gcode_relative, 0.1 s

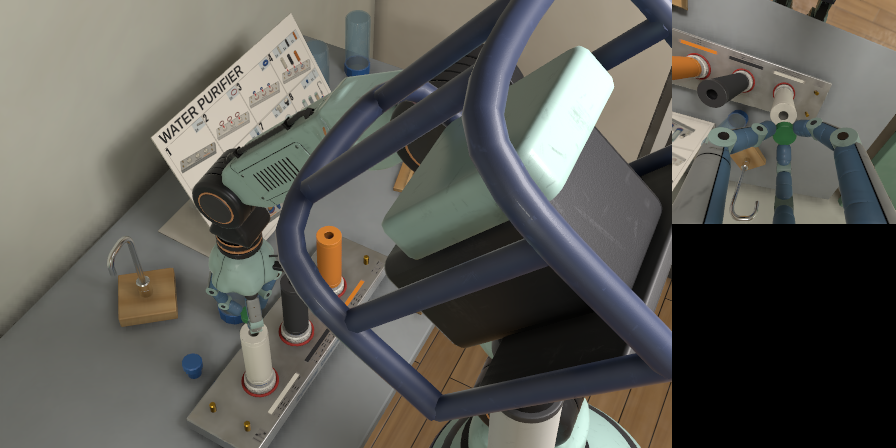R 386 18 227, 0 0 -100, 21 98 0, 23, tips 0 -19 146, 18 10 146, -17 9 146. Base. Camera -69 547 1189, 34 -57 -75, -86 -50 0

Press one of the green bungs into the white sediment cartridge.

G91 G1 X-0.3 Y-1.1 Z-7.2 A0.0 B0.0 C0.0 S8.2
